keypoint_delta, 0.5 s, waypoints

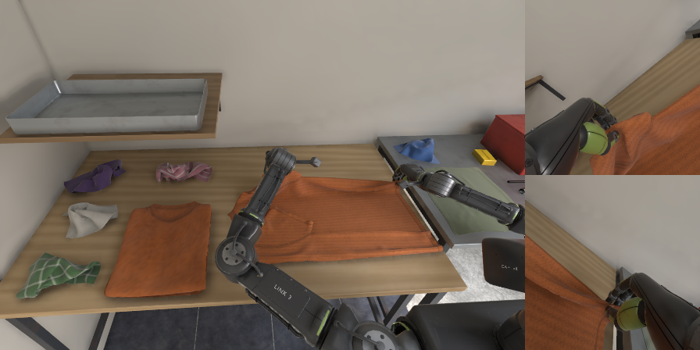R 538 720 814, -2 93 38, -6 -38 92, 0, tips 17 43 122, 22 59 126, 3 58 125, -13 52 122, -28 54 110. L 77 638 777, 0 96 27, 1 27 -96, 0, tips 16 -45 122, 23 -59 126, 4 -59 125, -12 -53 122, -28 -55 109. Base. Camera 777, 1 65 76, 100 -1 0

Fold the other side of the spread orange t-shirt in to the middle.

R503506471499488528500489518t502524488i498482493m501491496r500500500l500500500 L510514435488494525483490524t503477489i498518493m501509496r500500500l500499500 B500500500
